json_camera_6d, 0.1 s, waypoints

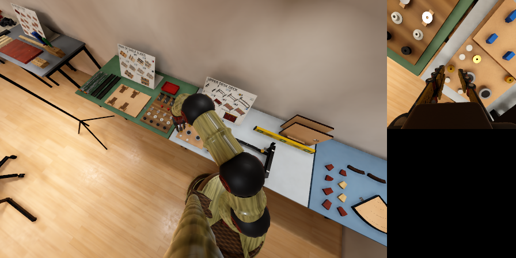R -105 -6 1077, 0 39 92, 97 -24 11, 38. Base. Camera 1055, 0 -40 -92
{"arm": {"position": [-0.105, -0.006, 1.077], "rotation": [-0.261, -0.887, 0.380, 0.965, -0.238, 0.106], "gripper": 0.038}, "base": [0.000, 0.000, 0.000]}

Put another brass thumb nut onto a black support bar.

{"arm": {"position": [-0.107, 0.007, 1.105], "rotation": [-0.254, -0.887, 0.386, 0.967, -0.232, 0.103], "gripper": 0.038}, "base": [0.001, 0.000, 0.001]}
